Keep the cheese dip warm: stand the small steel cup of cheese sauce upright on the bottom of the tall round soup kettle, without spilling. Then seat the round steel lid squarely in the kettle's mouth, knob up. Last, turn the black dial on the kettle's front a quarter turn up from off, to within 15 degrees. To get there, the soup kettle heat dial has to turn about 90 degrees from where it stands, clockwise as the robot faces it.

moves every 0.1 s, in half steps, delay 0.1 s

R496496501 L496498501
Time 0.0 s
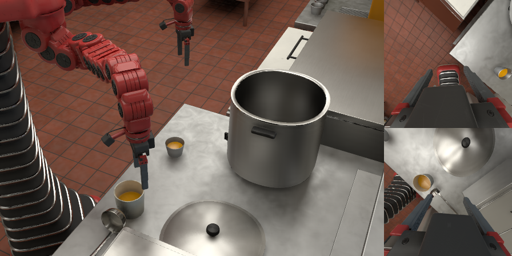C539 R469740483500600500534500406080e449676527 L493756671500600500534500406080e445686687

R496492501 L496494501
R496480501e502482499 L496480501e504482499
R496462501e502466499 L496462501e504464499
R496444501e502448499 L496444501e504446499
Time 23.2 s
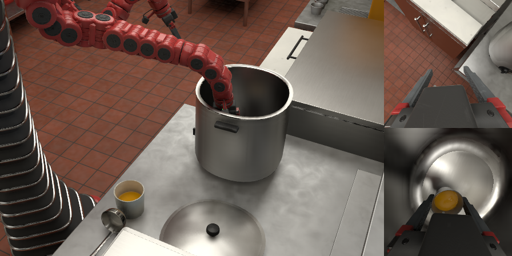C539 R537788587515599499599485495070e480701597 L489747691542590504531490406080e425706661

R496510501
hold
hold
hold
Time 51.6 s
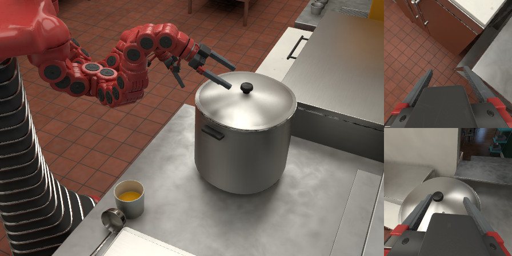C539 R531710563584554496486515402080e450715561 L489797691542590504531490406080e425755660

R371546494505464515500e412506346
R375562501500466519500e418512376
R384580507497468522500
R399594508496472525500
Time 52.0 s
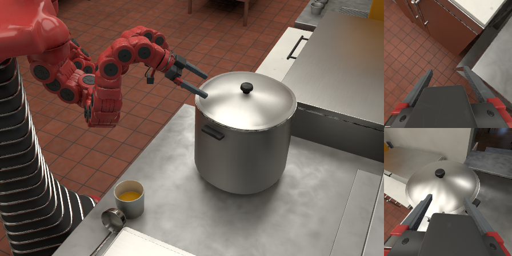C539 R510720563578561511503514401080e433716538 L489797691542590504531490406080e425755661

R416608508494476525500
R435618508492480526500
R456624507491484522500
R475630507492488520500
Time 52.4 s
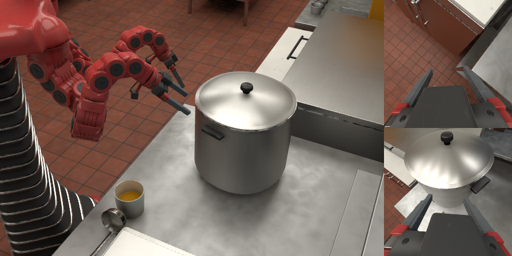C539 R499737564568571516513510401080e426722532 L489797691542590504531490406080e425755661

R496630506493494515500
R509628507492498513500
R516620509489500512500
R518612509491502510500
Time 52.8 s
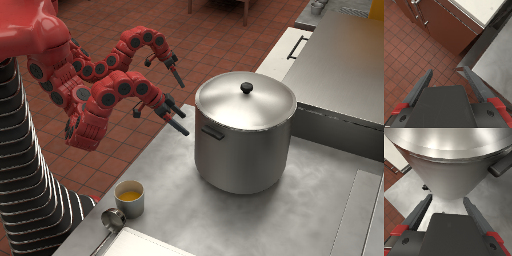C539 R499761565561578515515507401080e424735533 L489797691542590504531490406080e425755661

R519602510491504505500e512570534 Le501500504
R516590509491506503500
R511570507
R506546504494502502500e509536520 Le501500504
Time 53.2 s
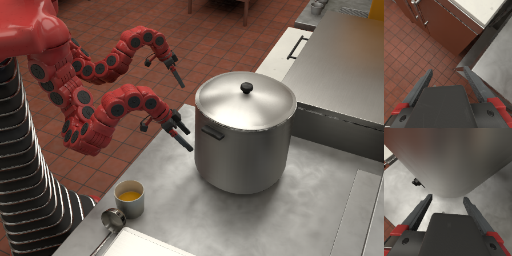C539 R503781567557582509513501401080e426749540 L489797691542590504531490406080e425755660

hold
R501504502
hold
hold
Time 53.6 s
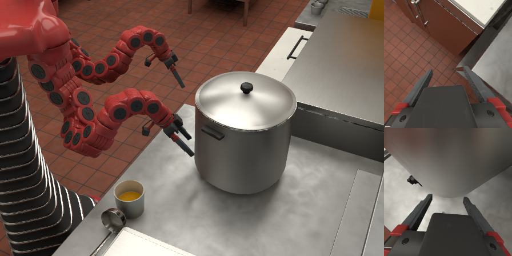C539 R503784567557582508513500401080e427752541 L489797691542590504531490406080e425755660

hold
R505496502
R516498503
R523498505
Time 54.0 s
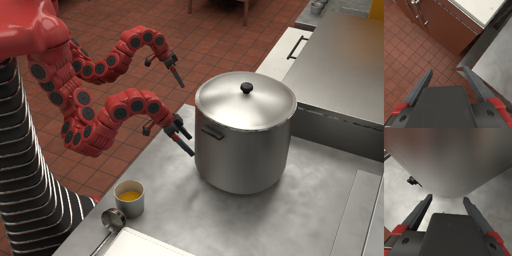C539 R504784567557582508513500401080e428752542 L489797691542590504531490406080e425755660

R527498505
R530496500501498496500
R537496498501494491500
R549498494502490489500
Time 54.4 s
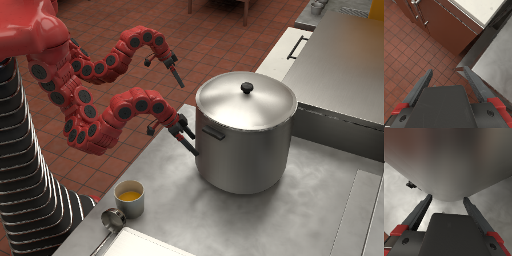C539 R508783567557582509514501401080e431753543 L488796691543590504531490406080e425755660

R559500494502488487500
R560500496502488487500 L503502501
R559498498501488485500
R558496501501488485500
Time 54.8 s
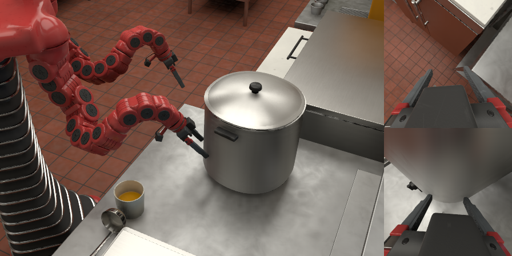C539 R517784565561578513520501402080e435756545 L489797691543590504531490406080e425755661

R558494501501486485500
R558496503501486485500
R558498503503486484500
R557496505503486484500
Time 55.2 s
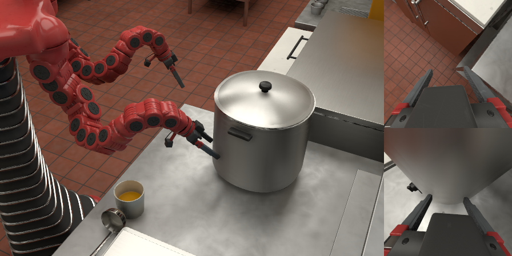C539 R527784564566573519527501404080e439759546 L489797690543590504531490406080e425755661

R558494507504486486500
R556496508502486487500
R555498511502488489500
R548500511502488489500
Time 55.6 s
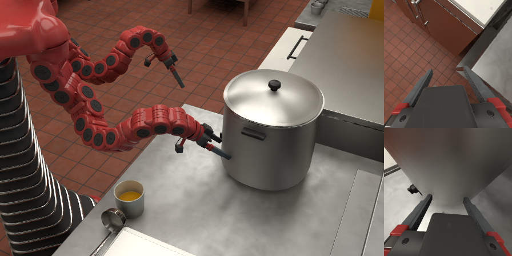C539 R534784564569568525533501405080e443760548 L489797690543590504531490406080e425755661

R538498512503490490500
R525496510
L499498503
hold
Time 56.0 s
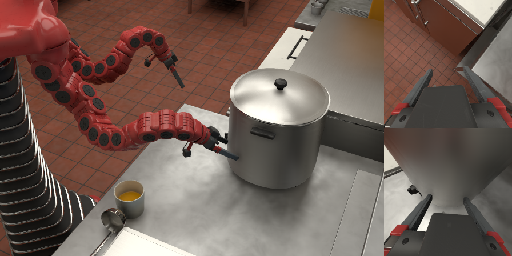C539 R540784564570565528536501407080e448762550 L489797690543590504531490406080e425755661

hold
hold
hold
hold
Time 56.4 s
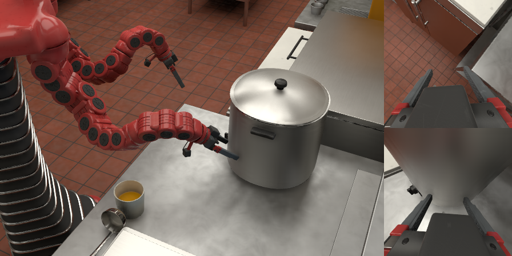C539 R540784564570565528536501407080e448762550 L489797691543590504531490406080e425755661

hold
hold
hold
hold
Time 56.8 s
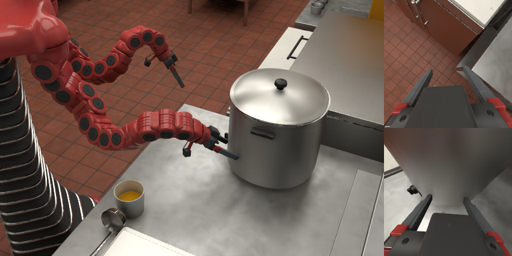C539 R540784564570565528536501407080e448762550 L489797691543590504531490406080e425755661

hold
hold
hold
hold
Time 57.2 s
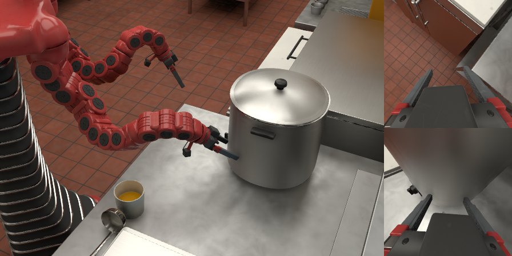C539 R540784564570565528536501407080e448762550 L489797691543590504531490406080e425755661

hold
hold
hold
hold
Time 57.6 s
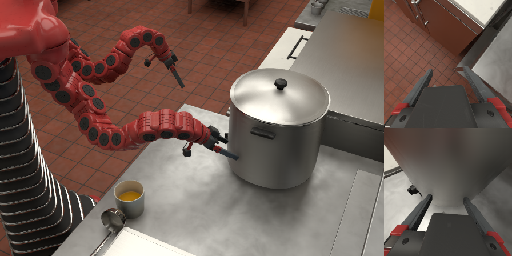C539 R540784564570565528536501407080e448762550 L489797691543590504531490406080e425755661

hold
hold
hold
hold
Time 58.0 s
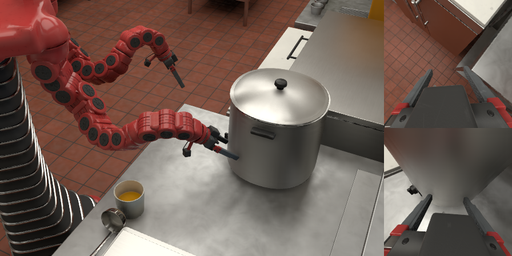C539 R540784564570565528536501407080e448762550 L489797691543590504531490406080e425755661

hold
hold
hold
hold
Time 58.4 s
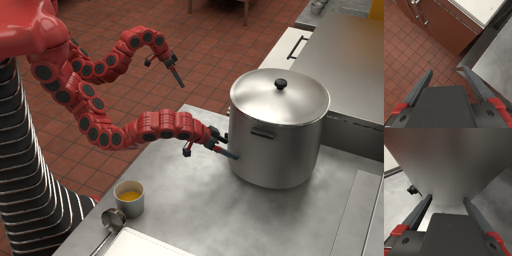C539 R540784564570565528536501407080e448762550 L489797691543590504531490406080e425755661

R490496501
R473498497499498496500
R459508493491502499500
R453518493484510502500
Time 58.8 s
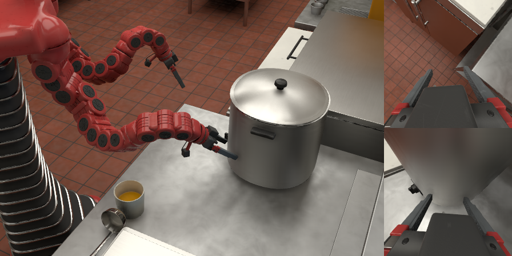C539 R538784564571565528537500407080e446762549 L489797691542591504531490406080e425755661

R457532504474516505500
R465540516468520505476 L496498501
R474538528463522504500e490520550 Le502502506
R482530534462524501500e499526564
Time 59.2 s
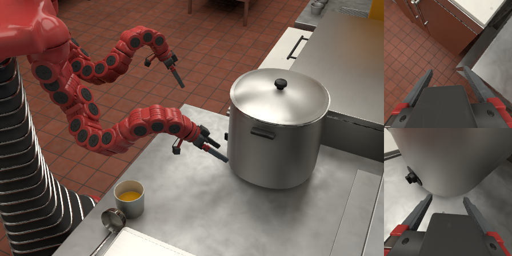C539 R531791565571570506526483405076e438764552 L489797691542590504531490406080e425755660

R487516541461524497500e513534578
R489508546459524493500e516528588
R489500559461522490500e517526596
R488500570462522488500e517530609
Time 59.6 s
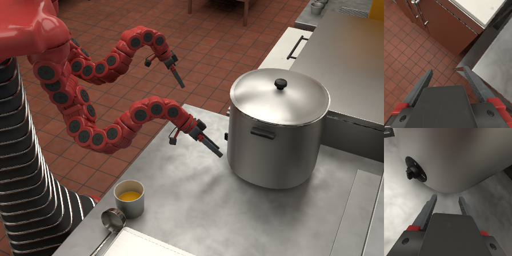C539 R529794573573566480511460409056e439770566 L489797691542590504531490406080e425755661

R488498581463522485500e520534622
R490498586462524483500e518540636
R498498585466526480500e516542643
R506500578471528476500e516546647
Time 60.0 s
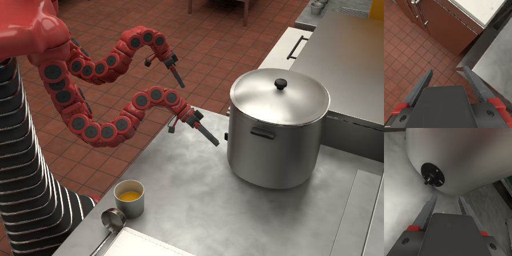C539 R528795586574554460497443418056e441774581 L489797691542590504531490406080e425755660

R511504566472526476500e510544636
R508508559475522477500 L497498499
R503508545479516482500
R499506532485510486500
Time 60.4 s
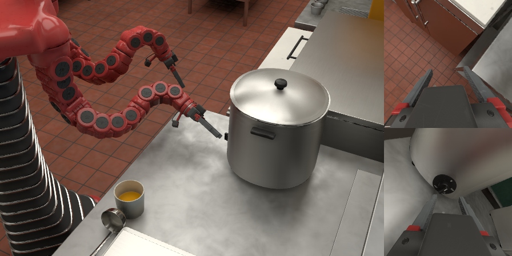C539 R530796598573534441475432431056e443783608 L489797691542590504531490406080e425755660

R498502518489506493500
hold
hold
hold
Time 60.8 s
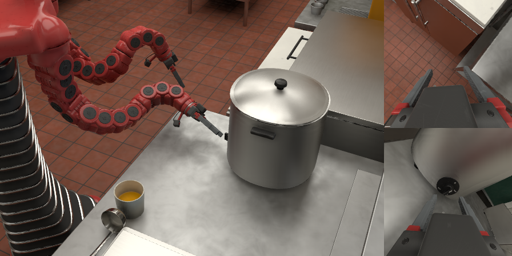C539 R530796600572528437471429435056e442785613 L489797691542590504531490406080e425755660

hold
hold
hold
R497500497
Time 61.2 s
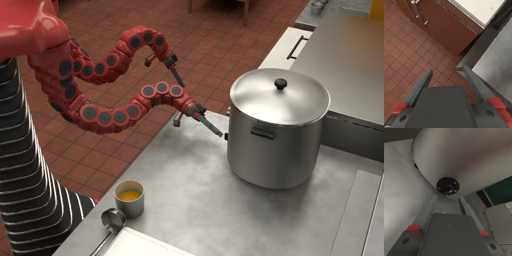C539 R530796600572529437472429435056e442785613 L489797691542590504531490406080e425755660

R496500495
hold
hold
hold
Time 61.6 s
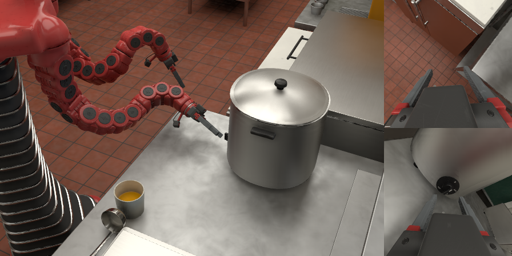C539 R530797600572529437472429435056e442785612 L489797691542590504531490406080e425755660

R508498497
R518498491
R528498488
R530496488
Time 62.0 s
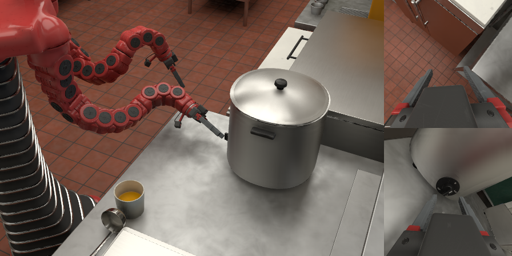C539 R533797598572529437471429435056e443784613 L489797691542590504531490406080e425755660

R528496488
R527496486
R526498489
R522498490
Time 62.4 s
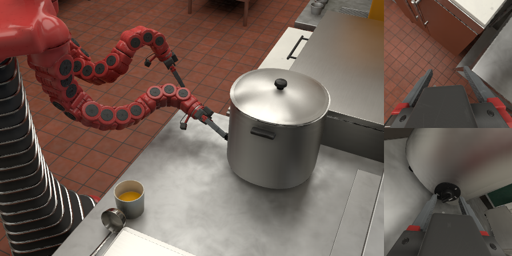C539 R538797596572529437471429435056e445783614 L489797691542590504531490406080e425755660

R515498495
hold
hold
R501496502502498499460
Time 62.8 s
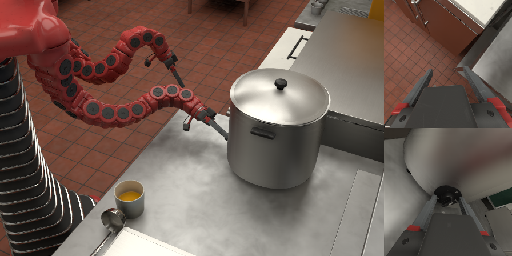C539 R540797595572529437471429435056e447783616 L489797691543590504531490406080e425755660

R500496500502498499460 L498498501
R500496500500498500460
R500496500500500500460
R499494498500500500467
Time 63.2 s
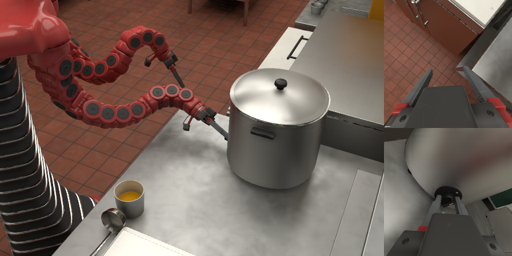C539 R540797596572529437472429435033e447783615 L489797691542590504531490406080e425755660

hold
hold
hold
hold
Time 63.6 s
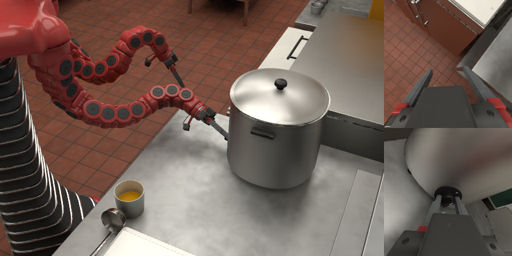C539 R540797596572529437472430435033e447783615 L489797691542590504531490406080e425755660

hold
hold
R499496498514500493500
R499496498530500488500
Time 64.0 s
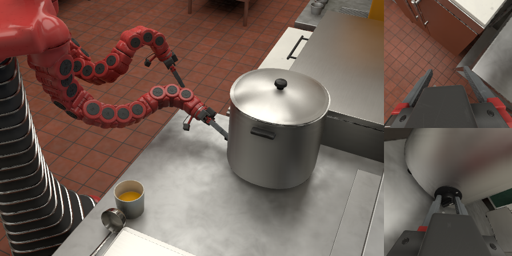C539 R540797596572529437472430435033e447783615 L489797691542590504531490406080e425755660

R499496498540500482500
R501496497542500481500
R501494497542500481500
R501494497542500481500
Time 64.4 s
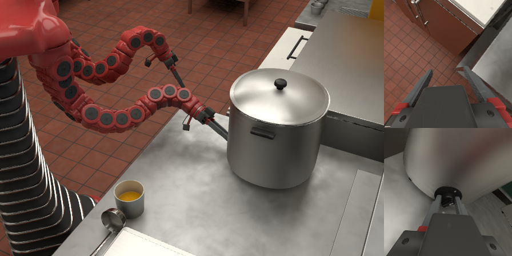C539 R540798596576537446465453419034e446783607 L489797691542590504531490406080e425755660

R502494495541500479500
R502494495543502478500
R502494495543502478500
R502494495541502479500
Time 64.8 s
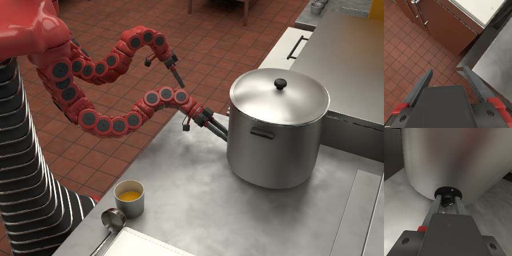C539 R540798596580540455462476411034e445784602 L489797691542590504531490406080e425755660

R502494495541502479500
R502494495541502479500
R502494495542502481500
R502494495542502481500
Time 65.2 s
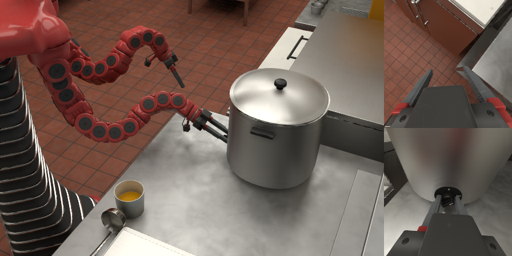C539 R540798596585541467461508408034e442788596 L489797691542590504531490406080e425755660

R502494495542502481500
R502494493543502478500
R502494493541502479500
R502494493541502479500
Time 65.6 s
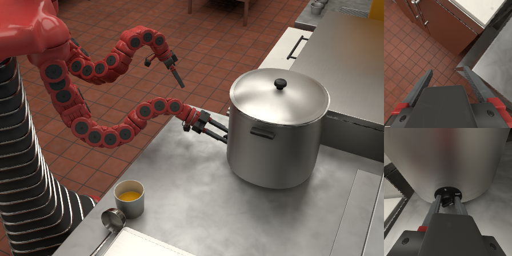C539 R540798597590539478463536414034e438792593 L489797691542590504531490406080e425755660

R502494493542502481500
R502494493542502481500
R500494494544502480500e479524495
R500494494540504482500
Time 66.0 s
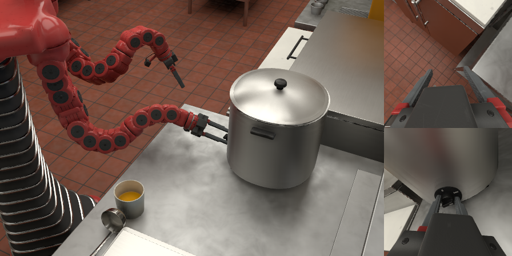C539 R540797597593534487468558425033e435795591 L489797691542590504531490406080e425755660

R500494494527504486500
hold
hold
R500496494502502499500
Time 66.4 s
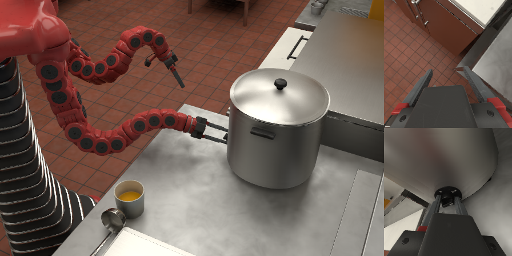C539 R540797597595529491472571435033e431799591 L489797691542590504531490406080e425755660

hold
hold
hold
hold
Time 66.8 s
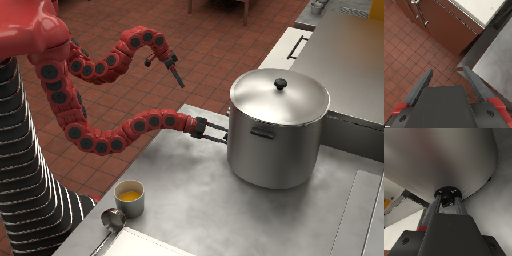C539 R540797597595529491473571435033e431799591 L489797691542590504531490406080e425755660

hold
hold
hold
hold
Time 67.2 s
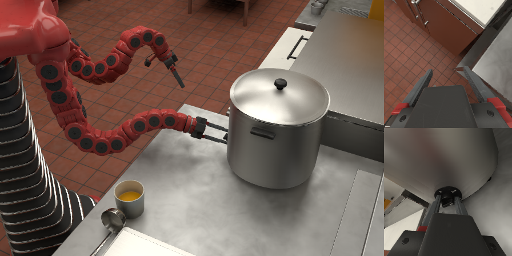C539 R540797597595529491473571435033e431799591 L489797691542590504531490406080e425755660

R497498499500500500500
hold
hold
hold
